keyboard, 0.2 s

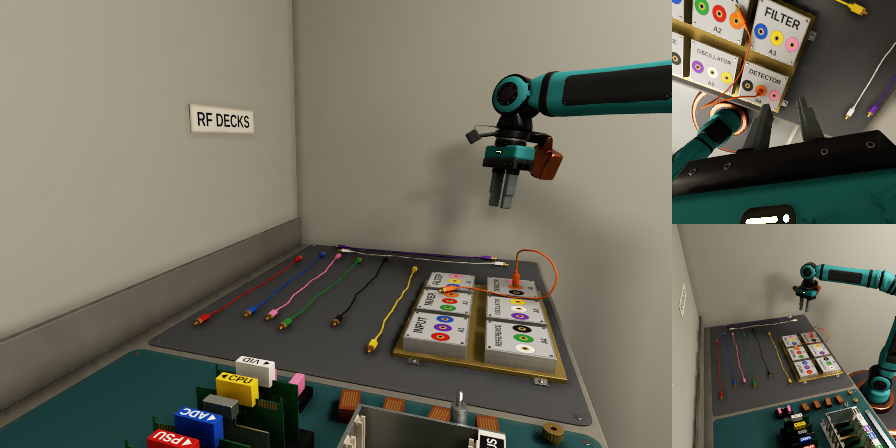R 358 139 933, -13 99 -5, -24 2 97, 32. Base. Camera 342, 0 19 98, 100 1 0

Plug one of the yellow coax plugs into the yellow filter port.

> a31 r1 w24 i4 q9 l9
